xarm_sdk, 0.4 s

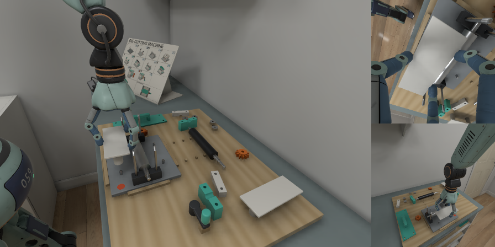R 333 -58 959, -2 -1 -100, 100 -4 -2, 77, tips 0 -46 148, 41 22 147, -40 23 147. Base. Camera 308 -504 1237, 37 79 -49, 91 -41 3
arm.set_servo_cartesian([333.4, -58.0, 959.0, -178.9, 0.5, 87.5])
arm.set_gripper_position(458)
arm.move_thumb(0.0, -45.6, 148.3)
arm.move_index(41.5, 22.3, 147.3)
arm.move_middle(-40.4, 22.5, 146.7)
base.move(0.0, 0.0, 0.0)

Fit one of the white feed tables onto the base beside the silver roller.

arm.set_servo_cartesian([332.1, -52.0, 934.1, -178.9, 0.3, 89.9])
arm.set_gripper_position(371)
arm.move_thumb(0.0, -38.5, 147.0)
arm.move_index(39.9, 18.1, 147.1)
arm.move_middle(-39.0, 18.0, 146.4)
base.move(-0.1, -0.2, 0.0)
